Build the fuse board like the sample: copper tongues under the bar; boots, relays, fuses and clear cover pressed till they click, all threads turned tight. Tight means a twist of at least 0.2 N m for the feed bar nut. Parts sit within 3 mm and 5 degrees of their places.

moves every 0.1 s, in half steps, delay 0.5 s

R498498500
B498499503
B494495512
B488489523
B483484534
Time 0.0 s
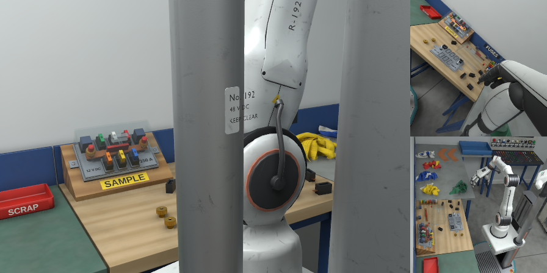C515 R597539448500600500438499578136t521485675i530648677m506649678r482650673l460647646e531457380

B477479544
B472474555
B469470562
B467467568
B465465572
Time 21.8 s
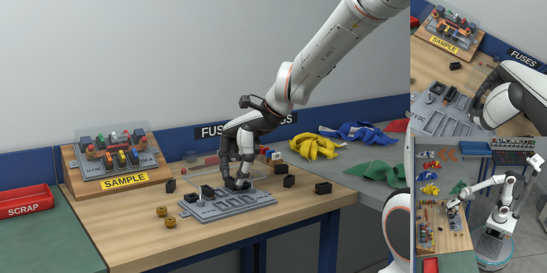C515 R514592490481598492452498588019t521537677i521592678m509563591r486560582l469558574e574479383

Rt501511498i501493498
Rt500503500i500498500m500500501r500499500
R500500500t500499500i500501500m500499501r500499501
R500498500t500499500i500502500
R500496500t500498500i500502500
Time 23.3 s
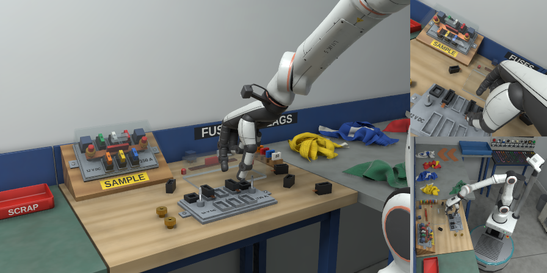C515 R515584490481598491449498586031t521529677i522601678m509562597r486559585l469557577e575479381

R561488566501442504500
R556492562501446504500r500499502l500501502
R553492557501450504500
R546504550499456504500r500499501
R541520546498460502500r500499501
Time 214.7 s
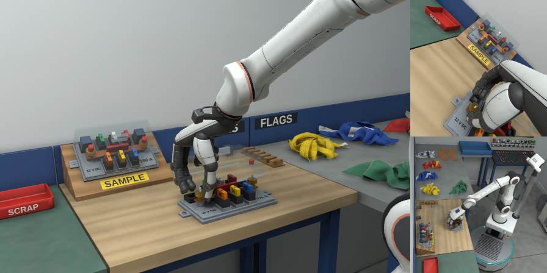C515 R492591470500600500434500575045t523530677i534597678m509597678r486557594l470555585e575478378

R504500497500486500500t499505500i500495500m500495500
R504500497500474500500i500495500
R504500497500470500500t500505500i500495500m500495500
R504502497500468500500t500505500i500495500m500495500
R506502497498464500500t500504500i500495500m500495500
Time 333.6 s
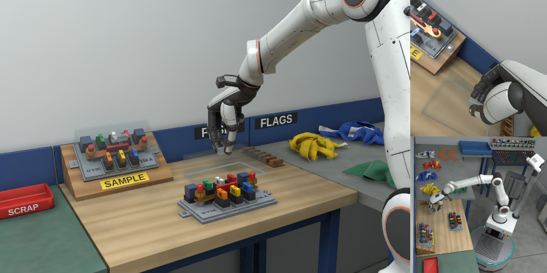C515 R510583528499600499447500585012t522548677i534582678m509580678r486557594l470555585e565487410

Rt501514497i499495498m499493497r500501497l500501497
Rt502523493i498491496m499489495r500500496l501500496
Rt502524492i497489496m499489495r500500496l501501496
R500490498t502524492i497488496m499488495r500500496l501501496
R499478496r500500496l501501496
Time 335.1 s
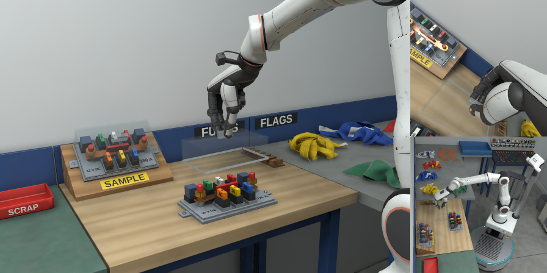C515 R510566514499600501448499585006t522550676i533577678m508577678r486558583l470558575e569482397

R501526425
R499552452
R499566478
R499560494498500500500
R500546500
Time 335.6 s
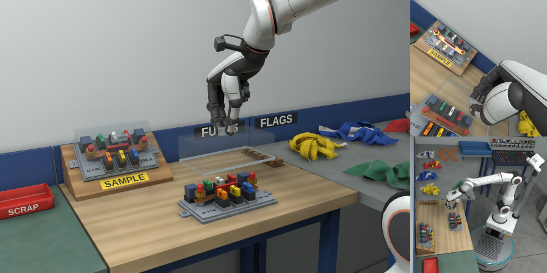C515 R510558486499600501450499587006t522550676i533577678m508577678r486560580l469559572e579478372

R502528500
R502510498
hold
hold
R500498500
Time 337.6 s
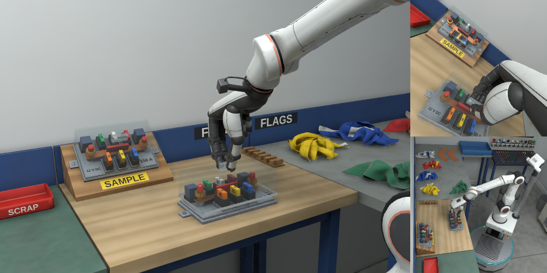C515 R510578478498600502450497586006t522550676i533577678m508577678r486560579l469560572e582479367

hold
Rt502528489i497485493m499486492
R500506500t504544479i495477489m499478487l501500501
R500512500t505550475i494474487m499475485
R502520500i495473487
R502528500t506550475m501474485l500500499
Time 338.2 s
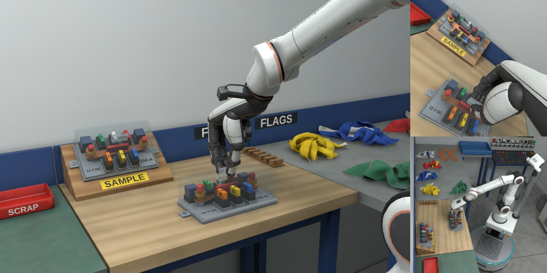C515 R510581478498600502450497586006t522550676i533577678m508577678r485561580l469560572e581479368

Rt507551474i492475489m500475486
Ri496474488
hold
R500528498i489477489
Ri492475488
hold
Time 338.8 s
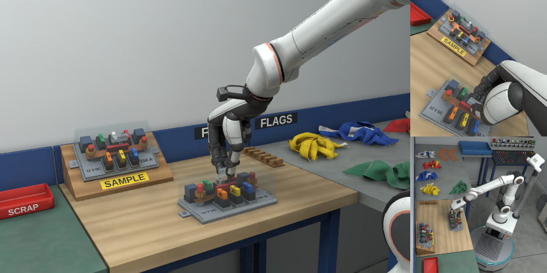C515 R509581477497600502450497586005t521551676i531577678m507577678r485561580l469560572e581479368

R502524500i499473487m499475485
R500512498i491476488
R500500498
R500494500
R497490496
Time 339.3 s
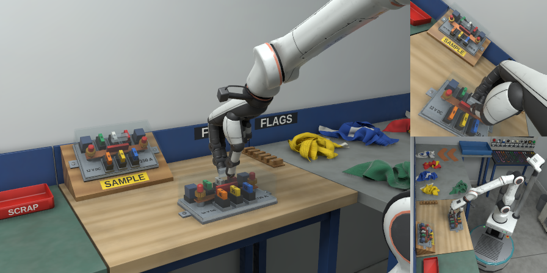C515 R510581478498600502449497586004t522551676i533577678m508576678r485561580l468560572e581479368

R497490496
hold
Ri487475488
hold
R498492498t503539483i490479490m499481490
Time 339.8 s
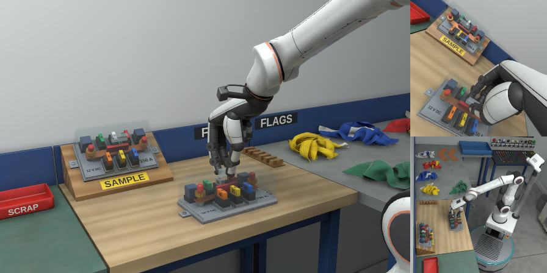C515 R510581478498600502450498587005t524550676i541576678m508576678r485561580l468560572e581479368

R500494500t502514496i499492497m500493497
R500496500t502499500i503500500m500500499
R500498498t501499500i502501500m499501500
Rt501499499i502501499m500502499
R500490498t501499499i502502499
R500478498t500496499i501507499m500507499r500499502l500499502
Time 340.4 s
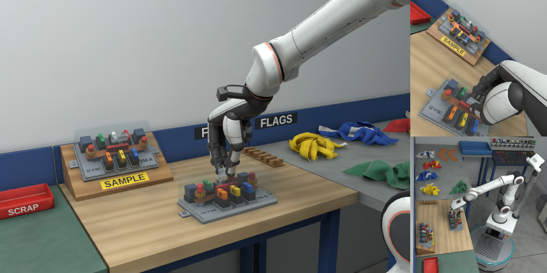C515 R510581478498600502450497586005t523550676i536577678m508577678r485561580l468560572e581479368

R500458498t498490500i499514500m500512500r500500505
R500442498t498487501i498516501m500516501r500498505l501497507
R500422500t498485501i497516501m500517501r501496506l502496506
R502416500t499485500i498515500m500517500r501497506l502498507
R502418500t499491500i496511500r500498505l501499505
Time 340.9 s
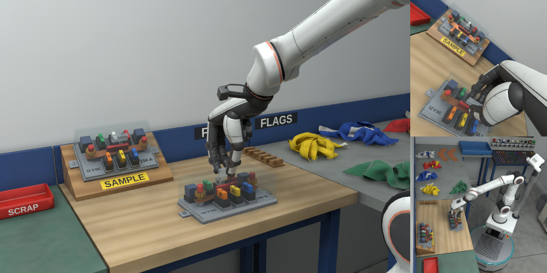C515 R510580478498600502450497586011t524547676i540579678m508579678r485561580l468560572e581479368

R500430500t500497500i496506500l500501504
R500454500r500500503l500500503
R500472500t500501500r500500503
R500486500l501500501
Rr500501502
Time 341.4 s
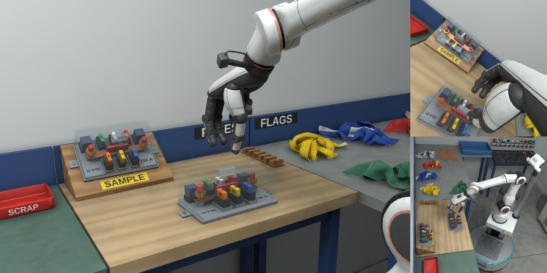C515 R510563478497600502450497586051t522529677i538601678m508602678r486557588l469555580e584479363

hold
hold
hold
hold
R500500498
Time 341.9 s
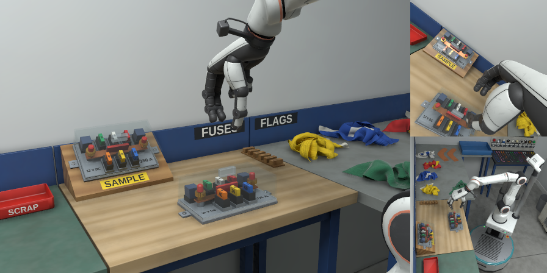C515 R510550478498600502450497586060t522526676i534607678m508607678r486556593l469555585e585480362

hold
hold
hold
hold
hold
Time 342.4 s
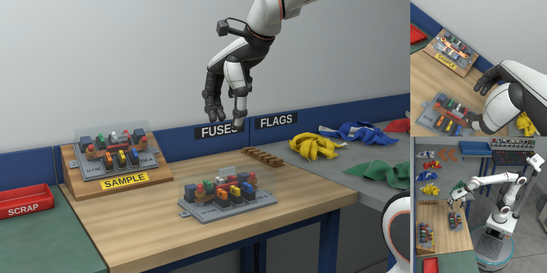C515 R510551478498600502450497586060t522526676i534607678m508607678r486557594l470556585e585480362

hold
hold
hold
hold
hold
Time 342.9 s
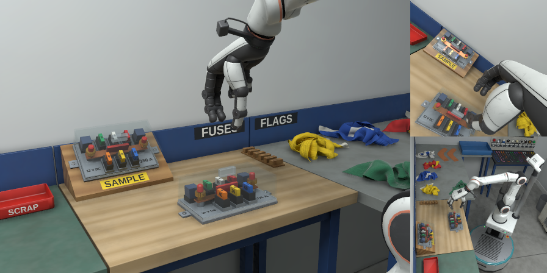C515 R510551478498600502450497586060t522526676i534607678m508607678r486557594l470556585e585480362

done
